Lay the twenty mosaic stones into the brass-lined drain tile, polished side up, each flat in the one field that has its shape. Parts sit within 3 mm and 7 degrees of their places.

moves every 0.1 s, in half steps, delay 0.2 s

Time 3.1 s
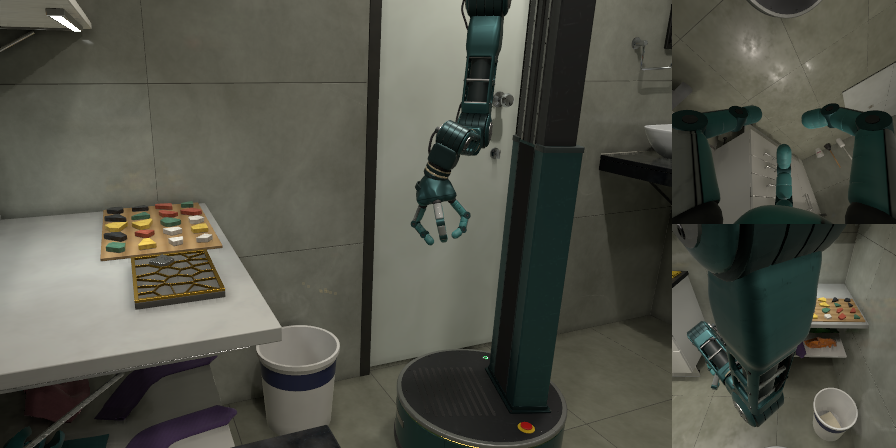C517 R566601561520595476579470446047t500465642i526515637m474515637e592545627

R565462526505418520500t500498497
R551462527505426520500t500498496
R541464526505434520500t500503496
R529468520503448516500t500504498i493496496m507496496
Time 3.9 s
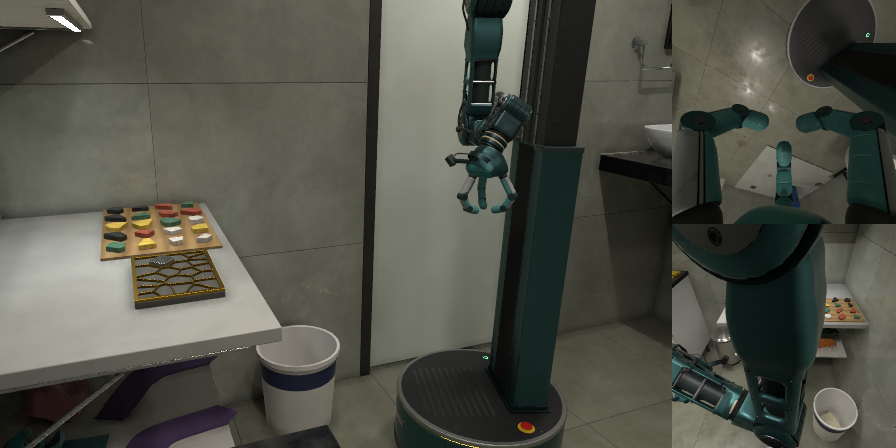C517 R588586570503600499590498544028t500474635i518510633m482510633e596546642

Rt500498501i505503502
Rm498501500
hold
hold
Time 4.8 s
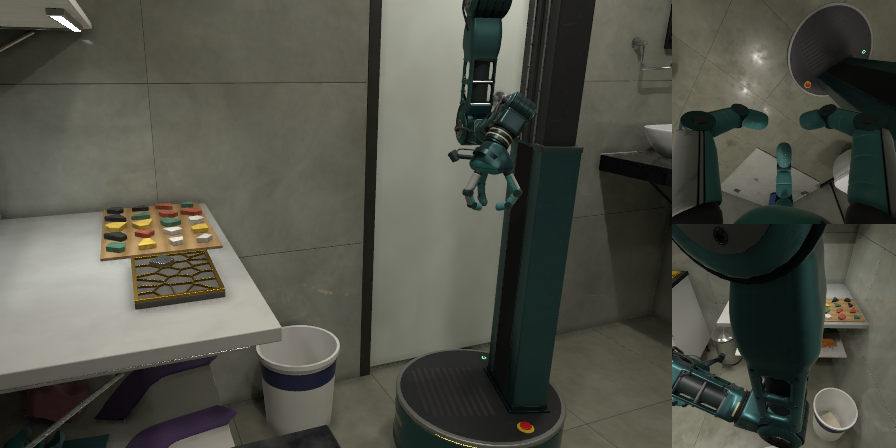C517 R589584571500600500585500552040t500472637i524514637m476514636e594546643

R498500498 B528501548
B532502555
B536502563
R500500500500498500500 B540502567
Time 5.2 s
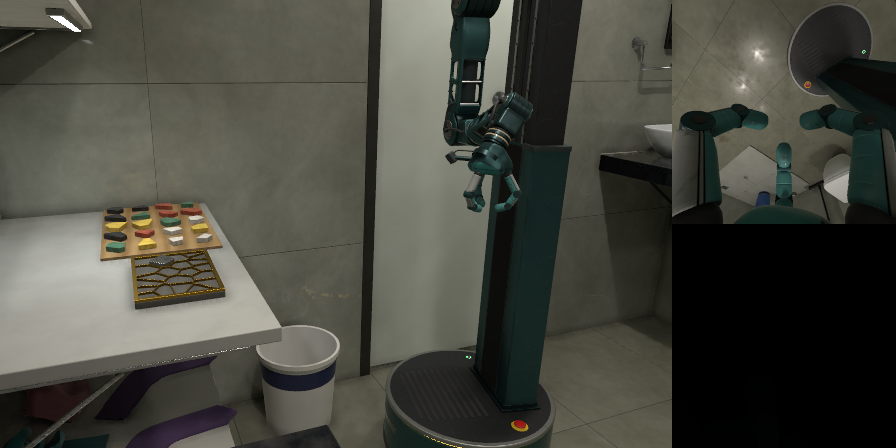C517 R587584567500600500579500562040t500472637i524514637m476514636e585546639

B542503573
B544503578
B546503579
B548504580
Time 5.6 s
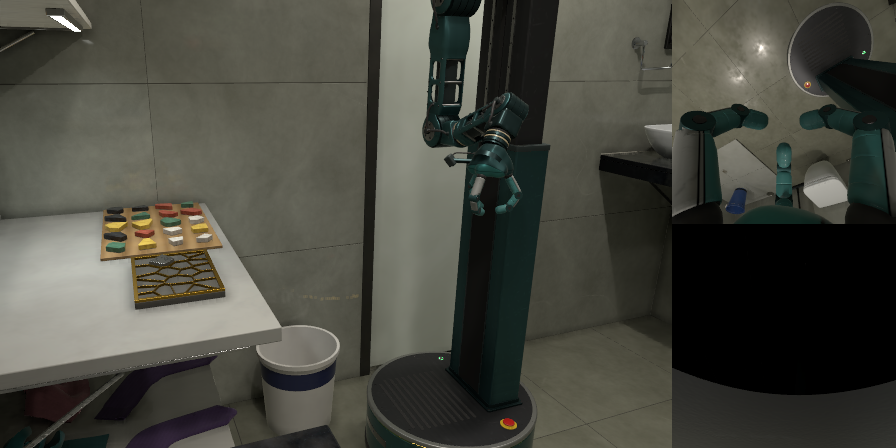C517 R586584561500600500564500577040t500472637i524514637m476514636e569546630

B547504582
B547504581
B546504579
B545504576
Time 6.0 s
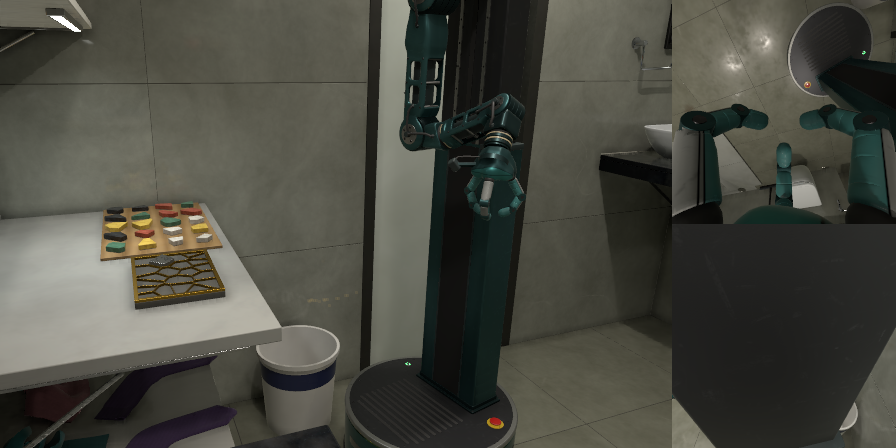C517 R586584552500600500543500590040t500472637i524514637m476514636e552546616

B543503572
B540503567
R502500500 B537503563
B533502556
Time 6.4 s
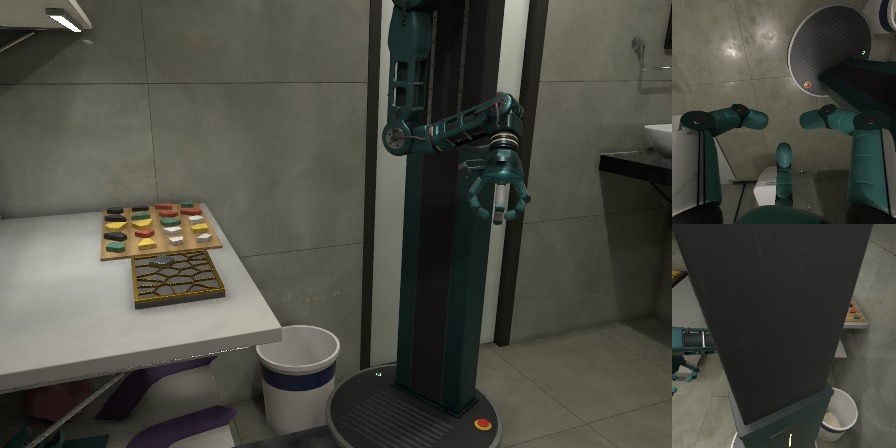C517 R588584544500600500521500598040t500472637i524514637m476514636e540546598

B528502548
B524502541
B519501532
B514501522
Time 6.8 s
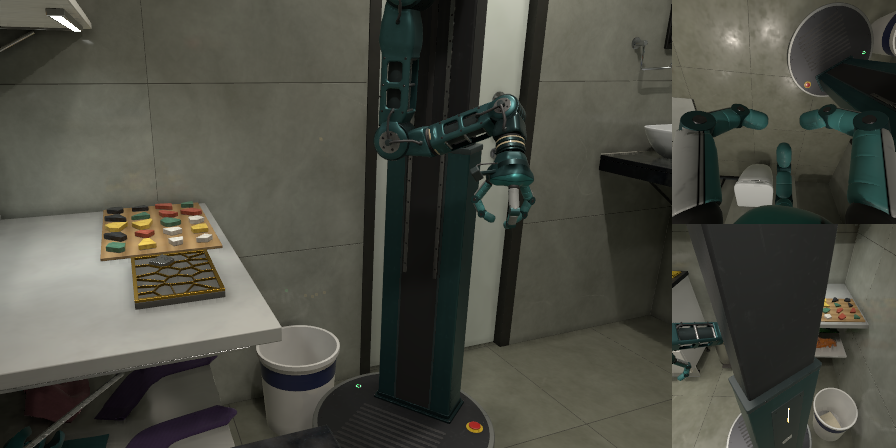C517 R590584538500600500504500600040t500472637i524514637m476514636e534546584

B509501516
R500500500500502500500
hold
R500500502
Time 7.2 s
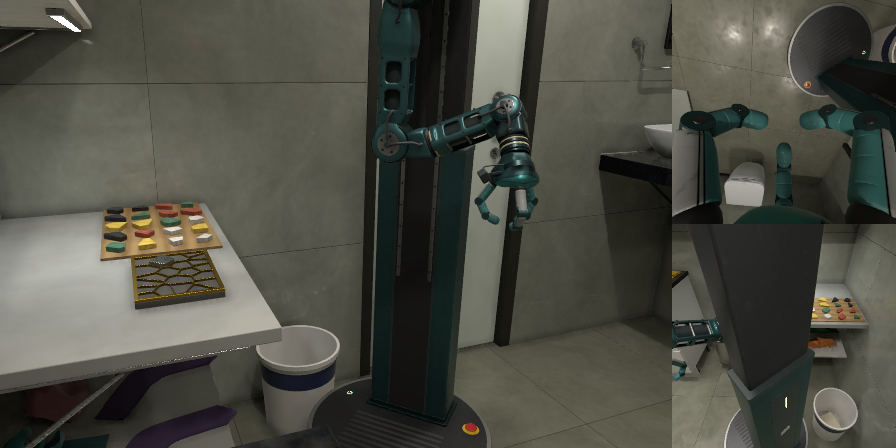C517 R592584536500600500496500600040t500472637i524514637m476514636e532546577

hold
hold
hold
hold
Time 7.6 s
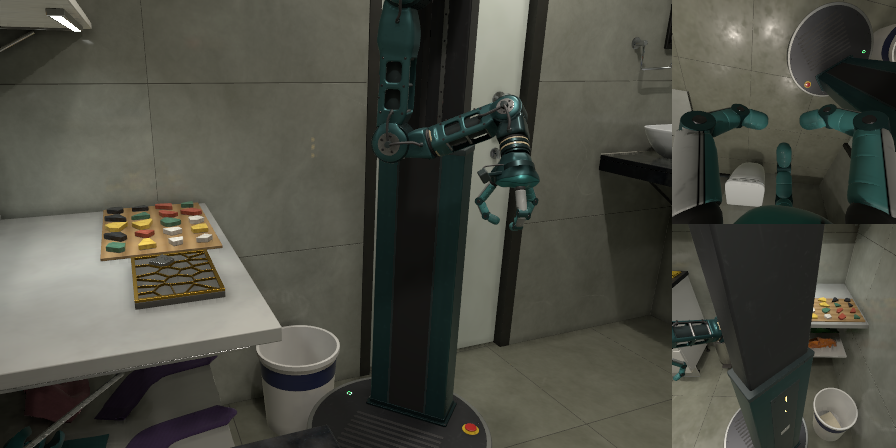C517 R592584536500600500497500600040t500472637i524514637m476514636e532546577

hold
hold
B501500497
B503500491
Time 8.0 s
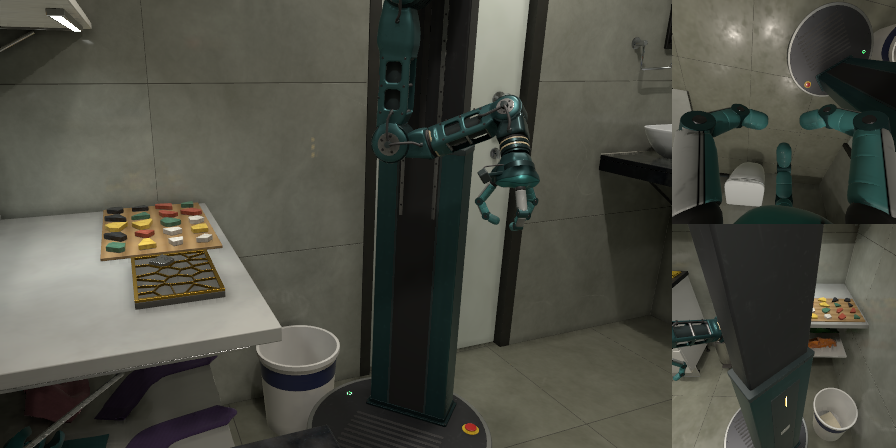C517 R592584536500600500497500600040t500472637i524514637m476514636e532546577

B505500484
B508500477
B510500470
B512500464
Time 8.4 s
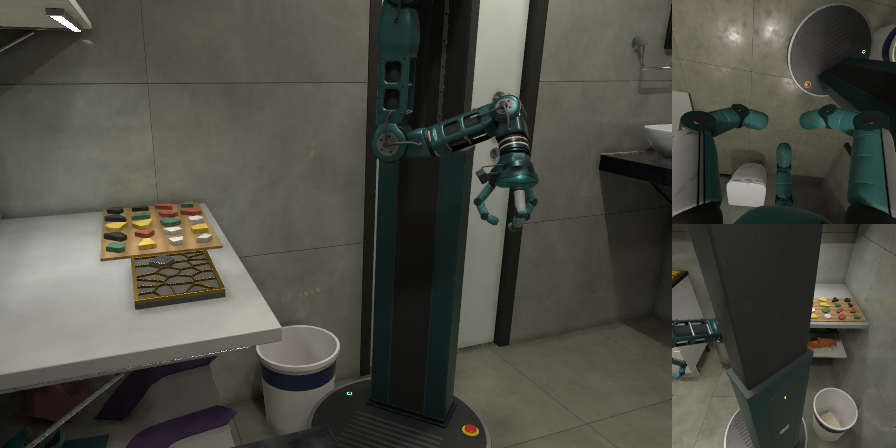C517 R590584534500600500499500600040t500472637i524514637m476514636e531546576

B514499458
B516499453
R498500498 B518499447
B520499442
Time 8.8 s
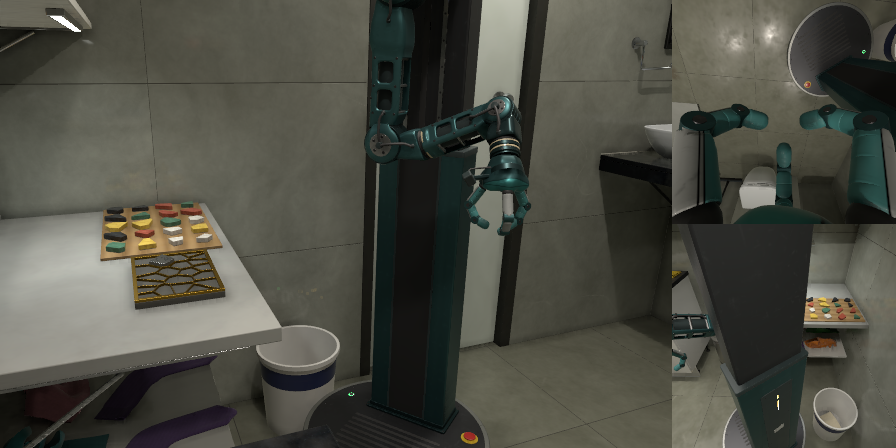C517 R582584526500600500508500600040t500472637i524514637m476514636e528546573

B521498436
B523498431
B524498428
B526498425
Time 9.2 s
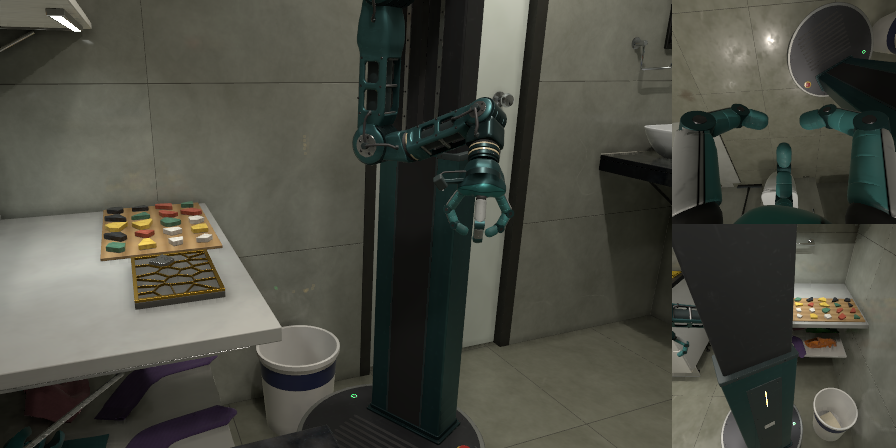C517 R567585514500600500524500597040t500472637i524514637m476514636e520546569

B527497421
B528497418
B529497417
B530497416
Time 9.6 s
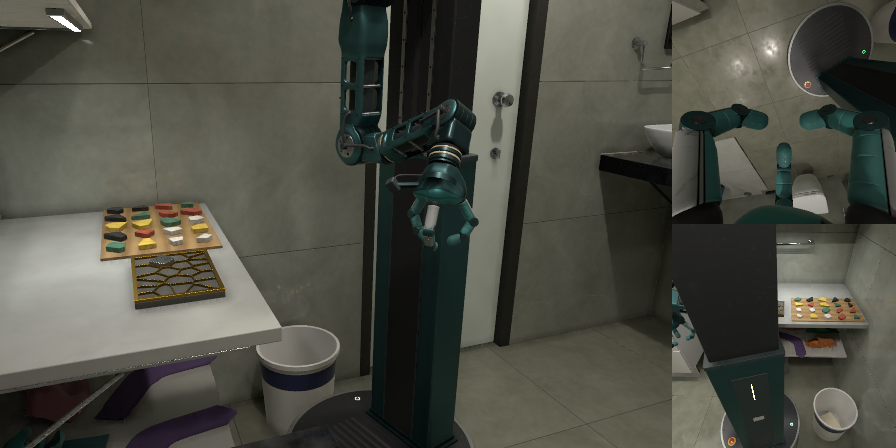C517 R544584502500600500544500590040t500472637i524514637m476514636e510546566

B530497414
B531497413
B531497413
B531497414
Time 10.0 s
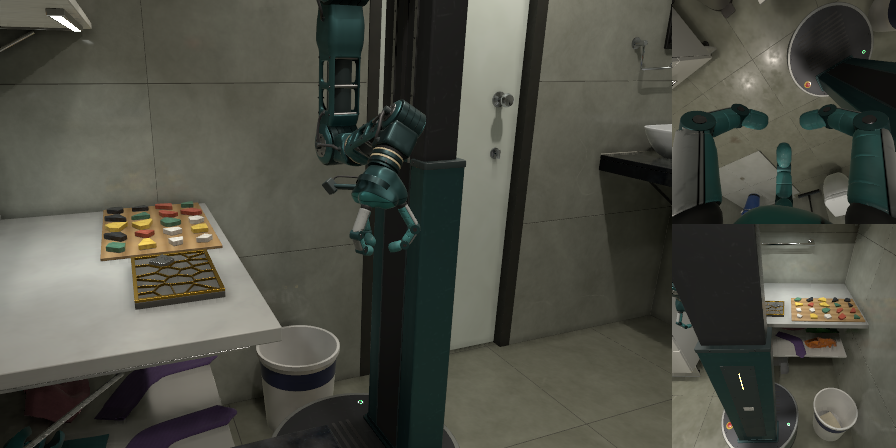C517 R514585494500600500565500576040t500472637i524514637m476514636e498546565

B531497414
B531497415
B530497417
B529497419
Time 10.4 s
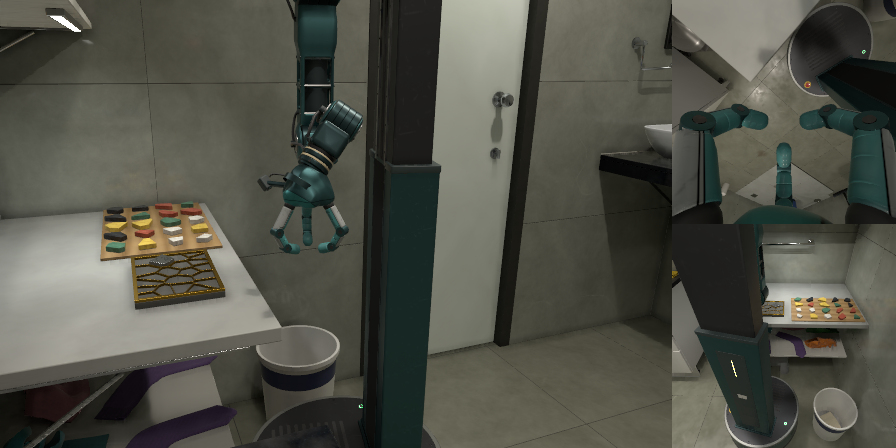C517 R478585495500600500584500554040t500472637i524514637m476514636e482546568

B528497421
B528497423
B527497427
B526497430
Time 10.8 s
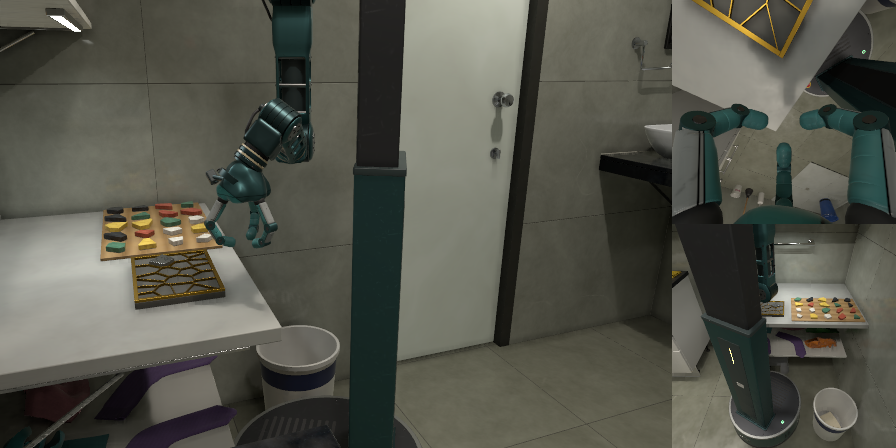C517 R453585503500600500594500534040t500472637i524514637m476514636e473546572

B524497434
B523497438
B521498443
B520498447
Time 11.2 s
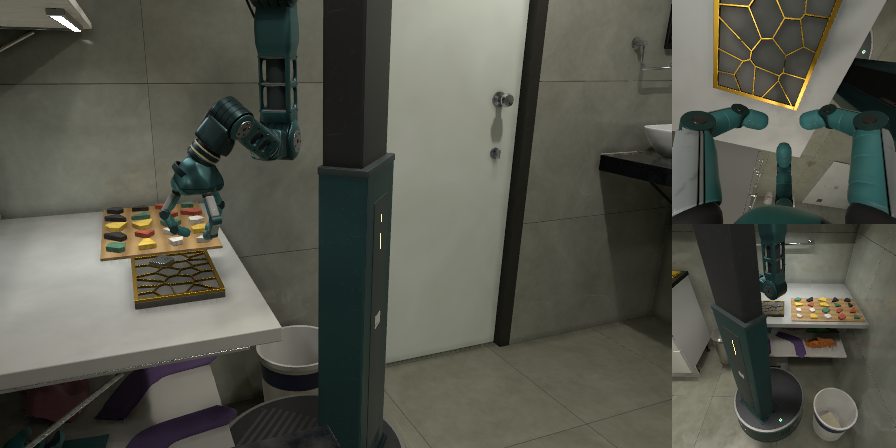C517 R429585516500600500599500512040t500472637i524514637m476514636e464546579

B518498450
B516498454
B513498461
B512498466
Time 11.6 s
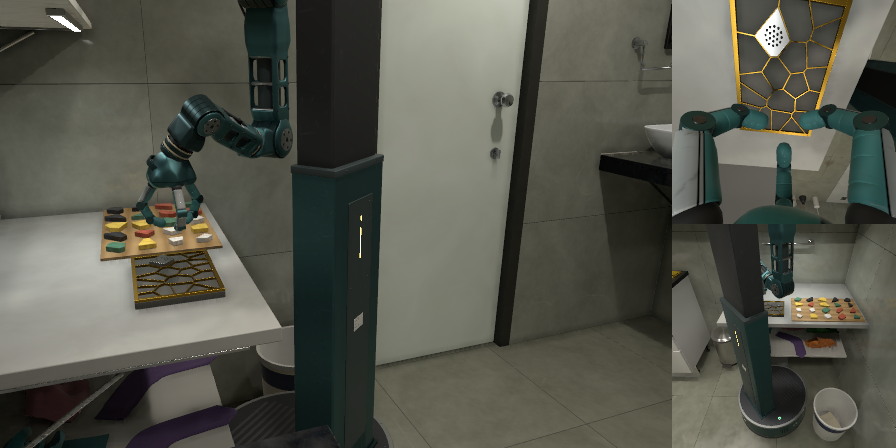C517 R413584529500600500600500496040t500472637i524514637m476514636e459546585

B510498472
B508498478
B505498484
R502500498 B503498489
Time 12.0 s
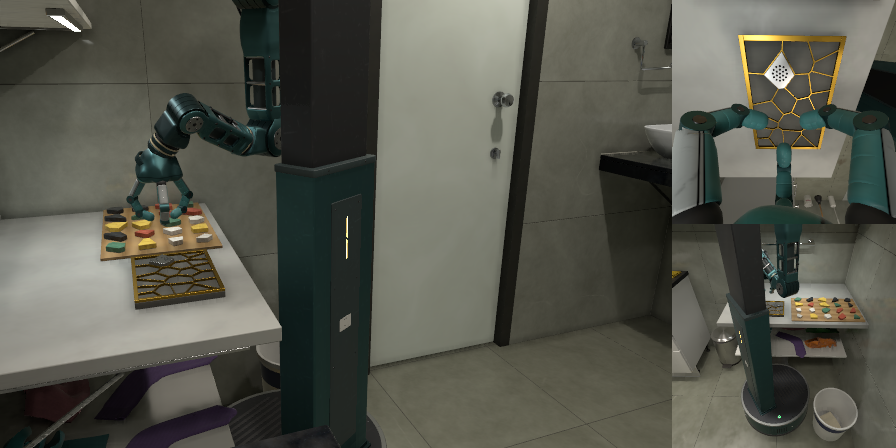C517 R405584539500600500599500485040t500472637i524514637m476514636e456546590

hold
hold
hold
hold
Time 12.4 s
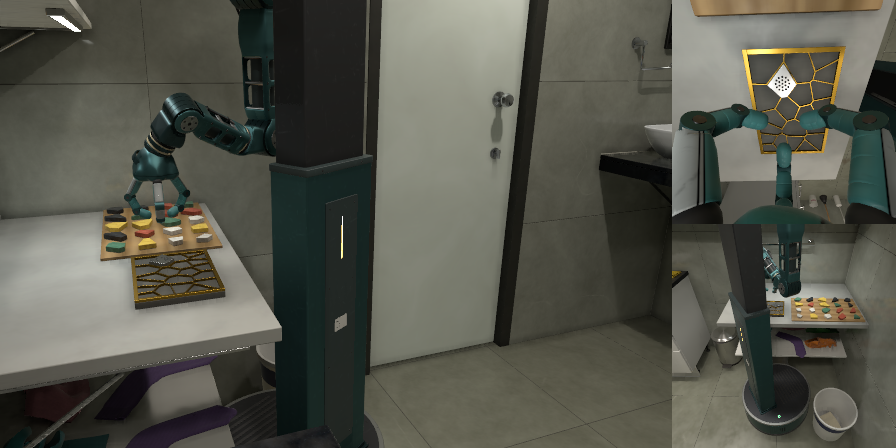C517 R403585542500600500598500482040t500472637i524514637m476514636e455546591

hold
hold
hold
hold
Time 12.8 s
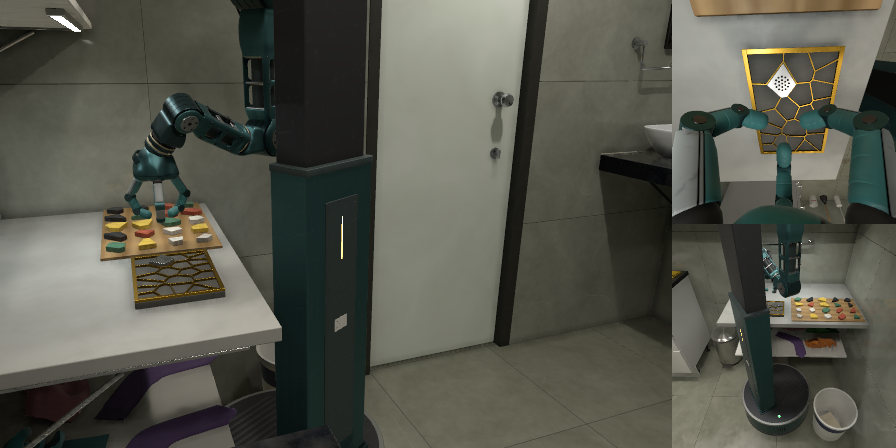C517 R403585542500600500598500482040t500472637i524514637m476514636e455546591

hold
R500504500 B500500500
R500518500e500518500
R500536502e500536500
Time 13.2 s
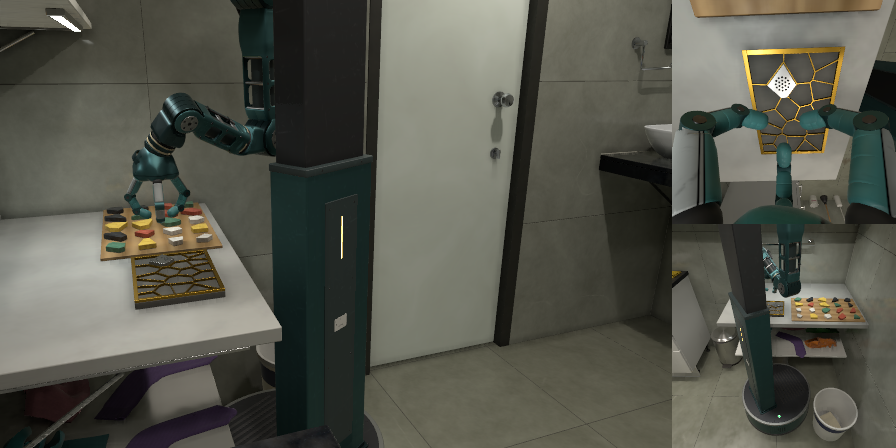C517 R403585542500600500598500482040t500472637i524514637m476514636e455546591

R500544500e500544500
R500540500e500542500
R500532500e500538498
R500516500
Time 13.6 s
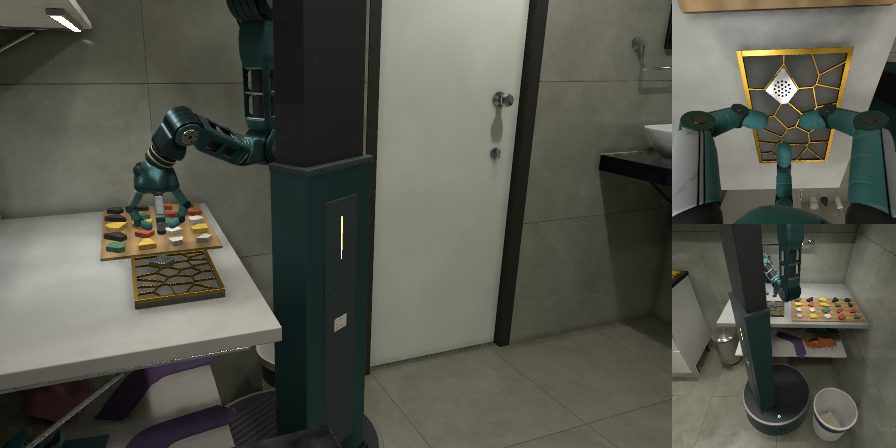C517 R402592542500600500598500482040t500472637i524514637m476514636e455552592

hold
hold
hold
hold
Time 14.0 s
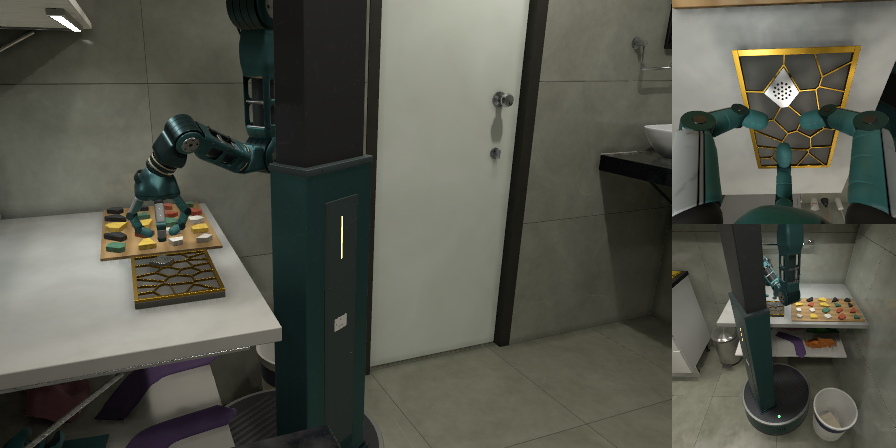C517 R402595542500600500598500482040t500472637i524514637m476514636e455556591

R494500508500502500500t500499500i501500500m499501500
R485500519500506500500
R472502535500512500500
R459504548500516500500
R444508563500522500500
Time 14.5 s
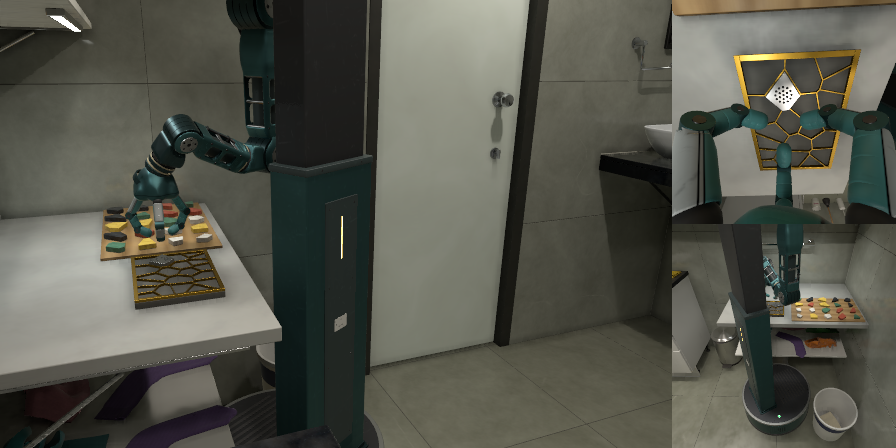C517 R401595544500600500598500480041t500471637i525514637m475514636e455556592

R434512574500526502500
R427514582502528502500
R425516586502530502500
R423516586502530502500
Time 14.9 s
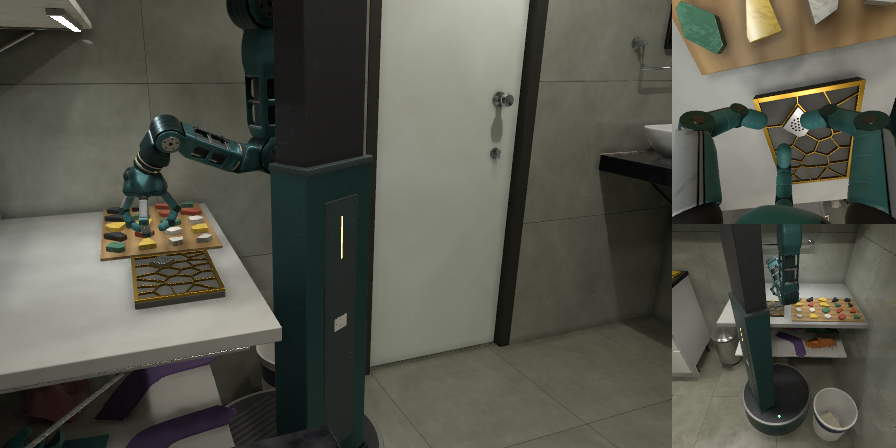C517 R390597557501600499594499465042t500471637i525514637m475515636e456556591

R423518586502530502500
R425516584502530502500
R427514582502528502500
R434512572502526502500
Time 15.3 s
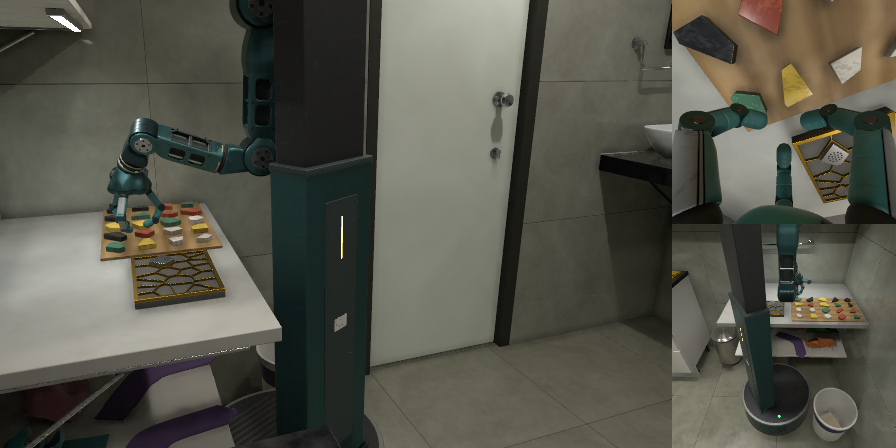C517 R372601578501600499582499443042t500471637i525514637m475515636e447556586

R442514563502522502500
R455516550502518502500
R468516538502514500500
R481516521
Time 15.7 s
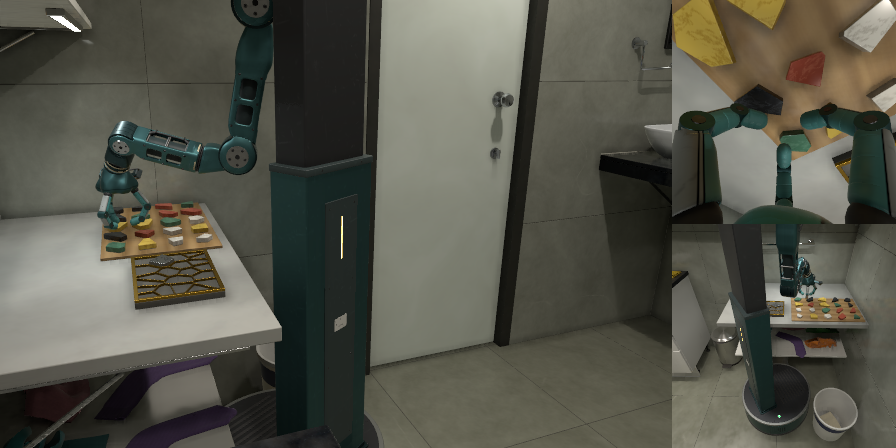C517 R360604591500600499572499430042t500471637i525514637m475515636e438555586

R492516508
R498510502500500502500
hold
hold
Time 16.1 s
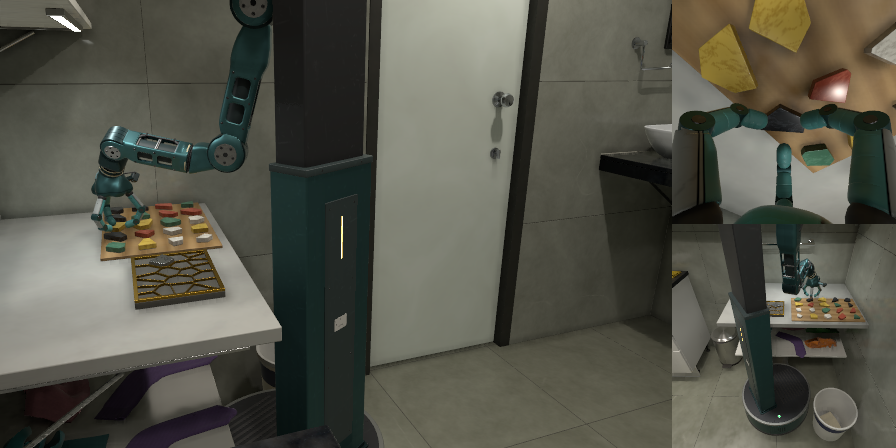C517 R355608597501600500567500426042t500471637i525514637m475515636e433554587

hold
R500510500
R500520500
R500522500
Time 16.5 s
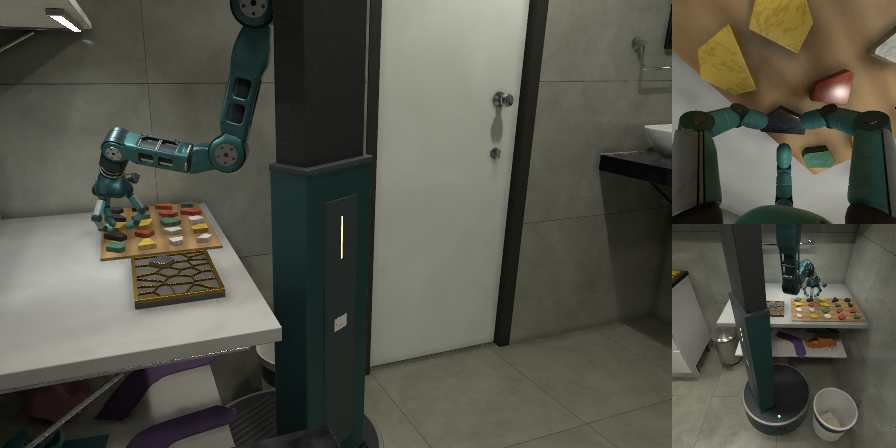C517 R355608597500600500567500426042t500471637i525514637m475515636e433554587

R500516500t500504500i497498500m502499500
Rt500506500i495497500m504498500
hold
Rt500504500i495497500m504498500
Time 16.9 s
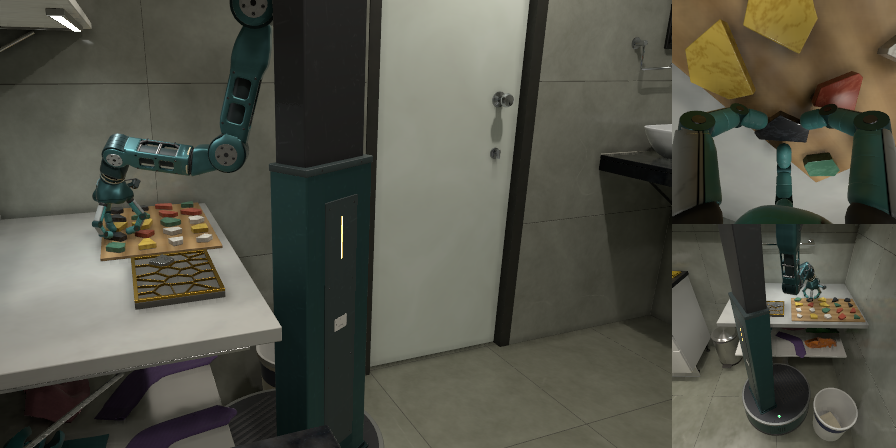C517 R355612597500600500567500426041t500471637i525514637m475515636e433554587

Rt500498500i498499500m501500500
Rt500500498i497498497m503498498
Rt500502497i494497496m506497497
Rt500504497i492496495m508496496
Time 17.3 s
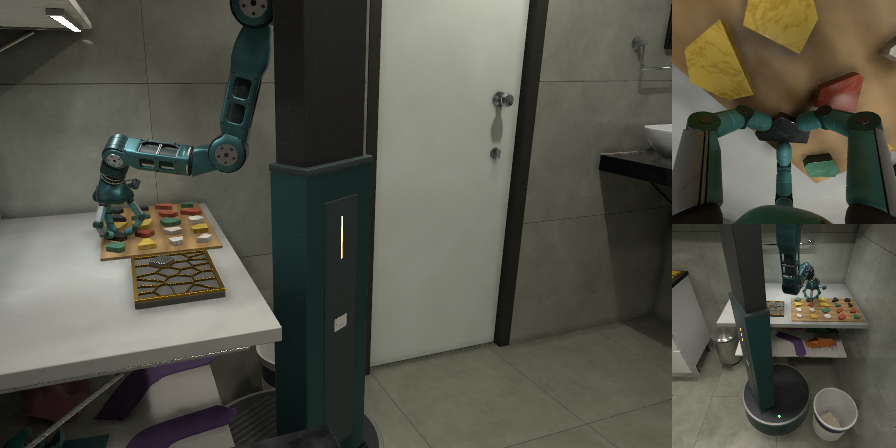C517 R355612597500600500567500426034t500475637i521512638m477513637e433554587

hold
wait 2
R500490500
R500476496
R511462483
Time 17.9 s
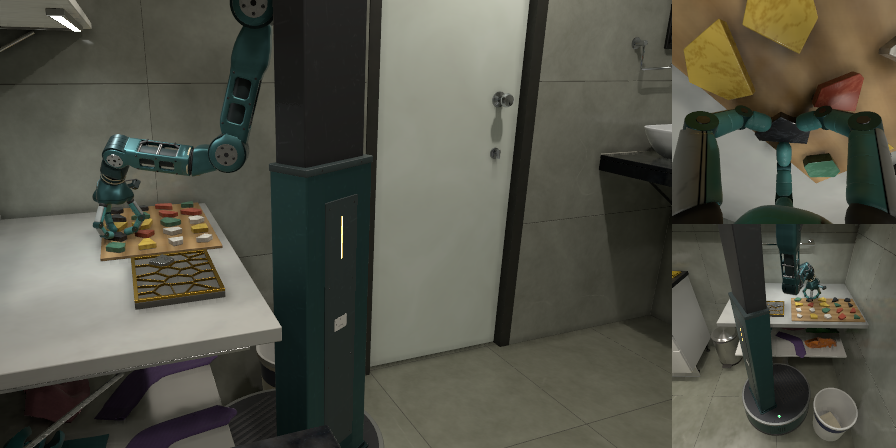C517 R355612597500600500567500426034t500475636i521512637m477513636e433554587

R524454465500496500500
R541462440500492500500
R555476417500490500500
R563490405500490498500
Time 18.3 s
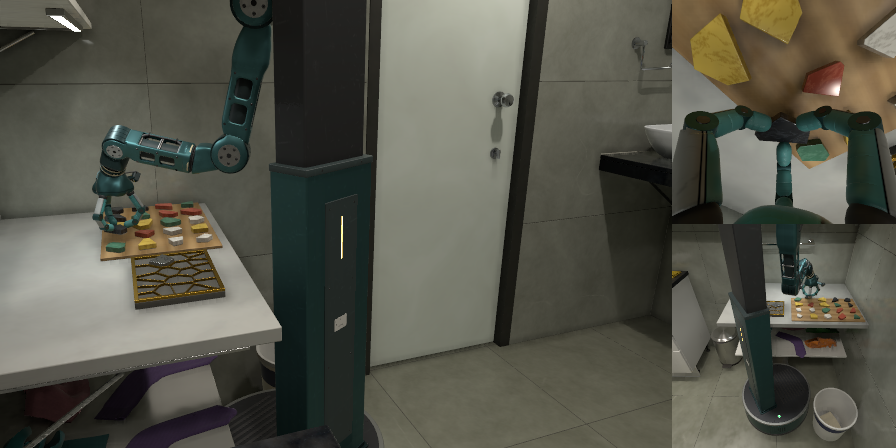C517 R358605593500600500568500427033t500475636i521512637m477513637e435555586

R566498401500490498500
R566500401500490498500m508496495
R566500401498490498500
R566502401498488500500
